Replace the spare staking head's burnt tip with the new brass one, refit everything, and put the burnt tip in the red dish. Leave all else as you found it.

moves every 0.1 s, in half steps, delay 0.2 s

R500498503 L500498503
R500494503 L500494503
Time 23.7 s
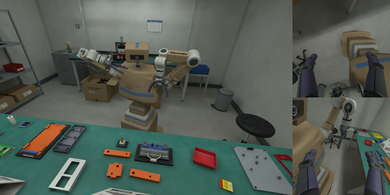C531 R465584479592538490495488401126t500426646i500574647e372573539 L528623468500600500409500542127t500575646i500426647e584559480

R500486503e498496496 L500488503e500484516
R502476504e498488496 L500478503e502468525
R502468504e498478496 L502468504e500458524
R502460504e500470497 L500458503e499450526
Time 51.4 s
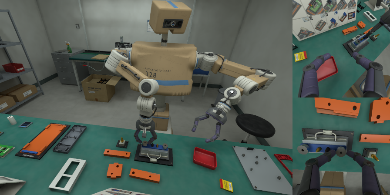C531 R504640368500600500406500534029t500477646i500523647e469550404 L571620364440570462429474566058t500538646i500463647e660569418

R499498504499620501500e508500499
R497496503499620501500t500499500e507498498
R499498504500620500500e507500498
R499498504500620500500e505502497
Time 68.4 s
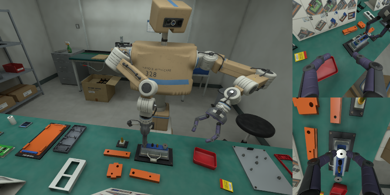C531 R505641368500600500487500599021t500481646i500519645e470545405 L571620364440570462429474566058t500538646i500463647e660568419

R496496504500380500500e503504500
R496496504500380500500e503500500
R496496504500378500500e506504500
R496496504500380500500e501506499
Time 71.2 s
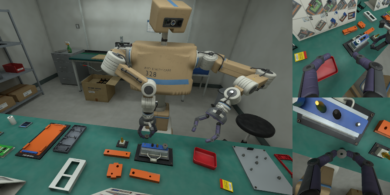C531 R507653387500600501401500485021t500482645i500520646e465552404 L571620364440570462429474566058t500538646i500463647e660568418

R499522501
R497514503
R497506503
R499502501
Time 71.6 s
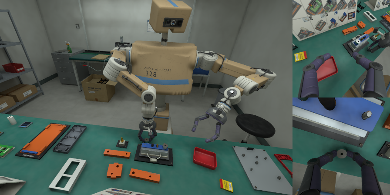C531 R507659388500600501401500488021t500482645i500520646e466557404 L571620364440570462429474566058t500538646i500463647e660568418

hold
hold
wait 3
Rt500510496i500485495 L476500503502504489500
R500494503499500499500t500499500i500499500 L452502503504510477500
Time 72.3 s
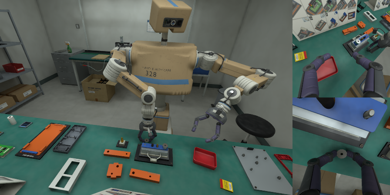C531 R508659388500600501401500488021t500482645i500520646e466557404 L571620364440570462429474566058t500538646i500463647e660568418

R497476503497500497500t500498500i500502500 L426506502508514467500
R497454503493498493500t500496500i500504500 L407506503510518461500e359468378
R495430506484492488500t500489500i500510500 L395506503511520454500e336432387
R490410505476486482500t500487500i500511500 L394508505513522452500e315412411
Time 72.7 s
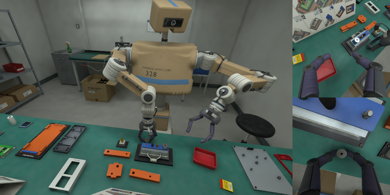C531 R508656388502600499401502487026t500480645i500522646e463554404 L559622364450581470431483571058t500538646i500463647e640566398

R470406500470482476500i500508500 L400516505514522454500
R447410496466480475500t500496501 L405524504516524455500e302428479
R420432491465480477500 L427534504517522459500e315436507
R403454486466482478500 L453534501515520465500e341468525
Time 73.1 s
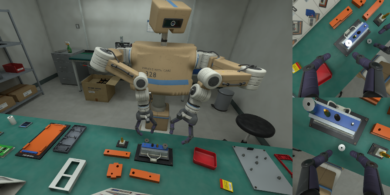C531 R504638387517597480404512475049t500467645i500532647e442541408 L538627364477596487441497580058t500538646i500463647e600550385

R394468484466484478500 L475530502511516475500e390496525
R396472482466486481500 L490520502506510487500e436506518
R403474483466488484500 L500510503502504494500e465502512
R414478485469490486500 L503504503501502499500
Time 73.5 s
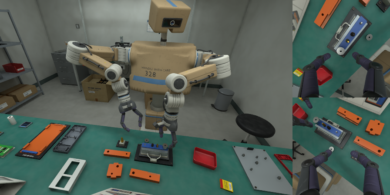C531 R483628383536584460411519459050t500467646i500533646e407545428 L530634364499600499452500588058t500538646i500463647e575546390

R437484490480492490500
R457488491485494492500 L504500501500500500500
R480492496
hold
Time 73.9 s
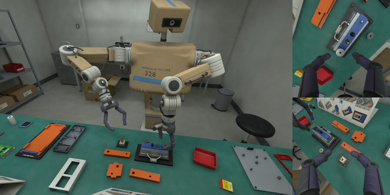C531 R467624379546572449415519450050t500467646i500533646e393552448 L530635365500600500453500588058t500538646i500463647e574545390

hold
hold
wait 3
R506498500 L506498502
L507498504
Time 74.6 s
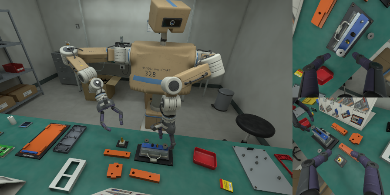C531 R465624379548570447416518449050t500467646i500533646e392553450 L530635364501600500453500588058t500538646i500463647e573546390

R504496501
hold
R503496503
Lt500496500i500504500
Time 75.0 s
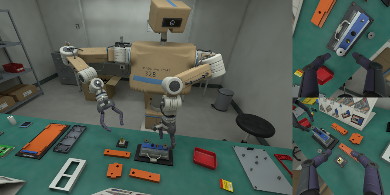C531 R466624379548570447416518449050t500467646i500533646e393553449 L530636365500600500453500588058t500538646i500463647e574545390

L503506503t500488500i500512500
L503516503t500488500i500512500
L503520503t500487500i500512500
L504518501t500496499i500503499
L504514501499500501500t500489496i500516495
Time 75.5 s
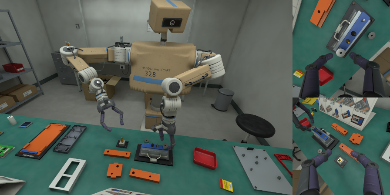C531 R466624379548570447416518449050t500467646i500533646e393553449 L530638365501600500453500588036t500526646i500474647e574547390

L503508503t500495500i500505500
Lt500501501i500499501
Lt500491497i500515495
Lt500479490i500532484
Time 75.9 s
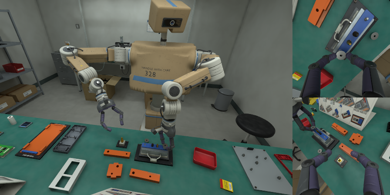C531 R466623379548570447416518449050t500467646i500533646e393553449 L530641364500600500453500588025t500520646i500479646e574549390

Lt500473486i500540477
Li500538478
L503496503500496500500t500473487i500539478
L503496503500460500500
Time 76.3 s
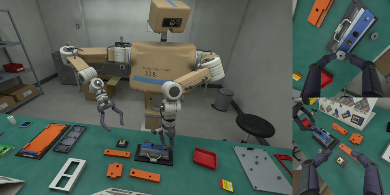C531 R466624379548570447416519449050t500467646i500533646e393553449 L530641364500600500453500588021t500518645i500481645e574549390

L503496503500414500500
L503496503500386500500e496514499
L503496503500380500500e494506500
L503496503500378500500e494502500
